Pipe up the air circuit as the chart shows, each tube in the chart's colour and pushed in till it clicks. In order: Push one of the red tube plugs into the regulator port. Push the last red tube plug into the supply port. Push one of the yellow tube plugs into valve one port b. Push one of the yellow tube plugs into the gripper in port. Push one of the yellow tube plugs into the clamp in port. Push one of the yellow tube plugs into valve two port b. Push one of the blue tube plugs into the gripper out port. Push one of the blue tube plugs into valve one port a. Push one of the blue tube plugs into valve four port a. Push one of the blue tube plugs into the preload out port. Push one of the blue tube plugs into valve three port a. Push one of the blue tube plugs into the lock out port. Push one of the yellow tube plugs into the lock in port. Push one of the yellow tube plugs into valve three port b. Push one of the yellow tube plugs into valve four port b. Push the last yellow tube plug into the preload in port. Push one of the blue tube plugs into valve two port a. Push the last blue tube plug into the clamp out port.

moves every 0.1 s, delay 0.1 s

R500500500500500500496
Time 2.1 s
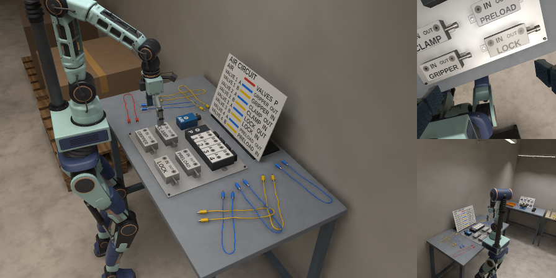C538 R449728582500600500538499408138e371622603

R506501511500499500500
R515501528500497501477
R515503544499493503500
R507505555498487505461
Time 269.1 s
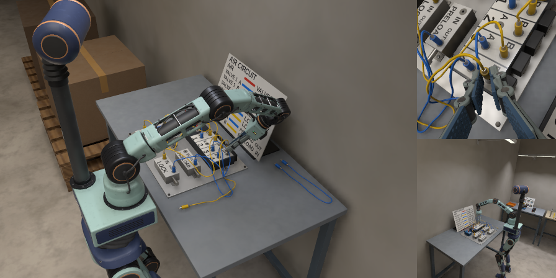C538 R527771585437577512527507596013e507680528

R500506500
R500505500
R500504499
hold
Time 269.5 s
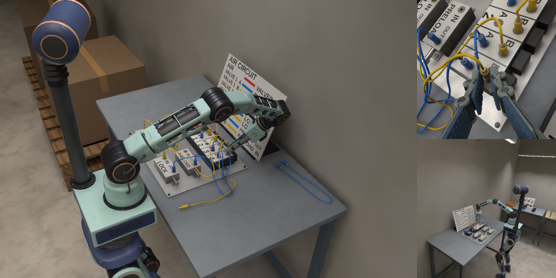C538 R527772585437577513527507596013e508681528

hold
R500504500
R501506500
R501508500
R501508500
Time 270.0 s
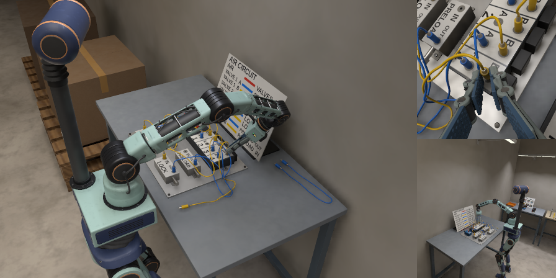C538 R527773585436576512527507596013e508683528

R502510500
R502511500
R502512500
R501512500
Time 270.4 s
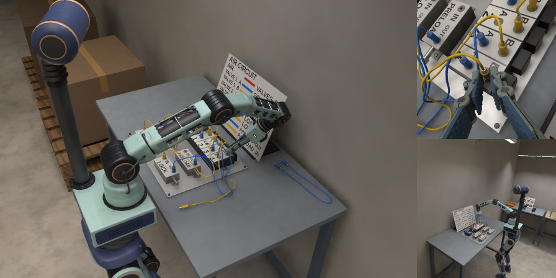C538 R527773585436575513527507596013e509684528

R501512500
R500512500
R499512500
R499511501
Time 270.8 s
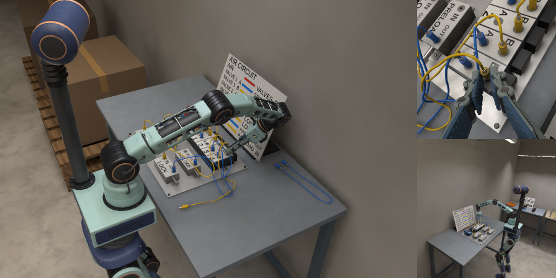C538 R527773585436576513527507596013e509684528

R499508501
R500505500
R500504500
R500503500
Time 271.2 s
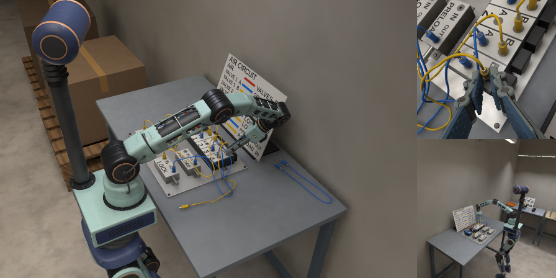C538 R527773585437576513527507596013e508683528

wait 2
R500504500
R500505500
R499508501
R499509501
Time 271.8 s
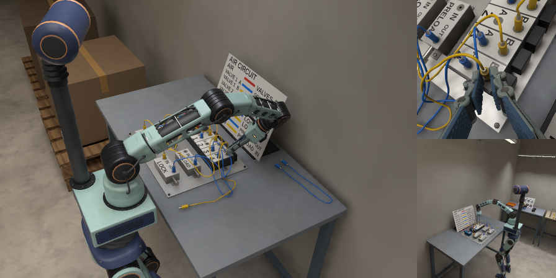C538 R527773585437576513527507596013e508683528

R498510501
R498511501
R499511501
R501511500
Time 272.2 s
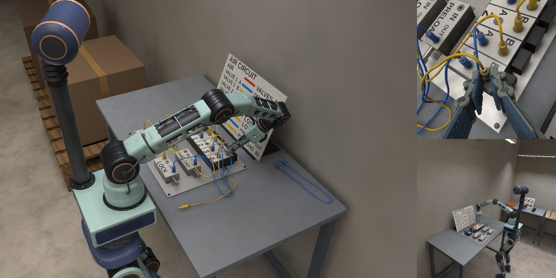C538 R527773585436576513527507596013e508683528

R502511500
R503511500
R504511499
hold
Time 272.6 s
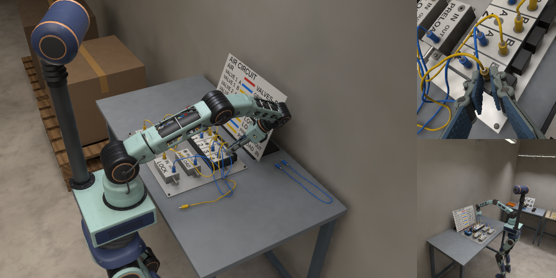C538 R527774585435575513527507596013e509685528

R503512500
R502512500
R500508500
R500505500
R500503500
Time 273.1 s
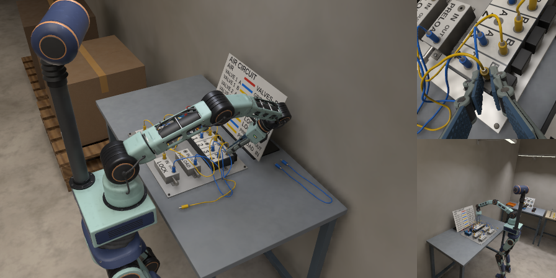C538 R527773585436576513527507596013e509683528

R500502500
hold
hold
R500501500
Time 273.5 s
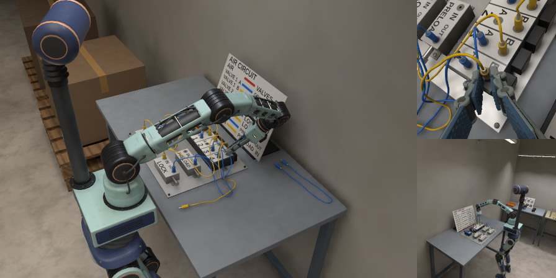C538 R527773585437576513527507596013e508682528

R500500500
hold
hold
R500500500499500500510
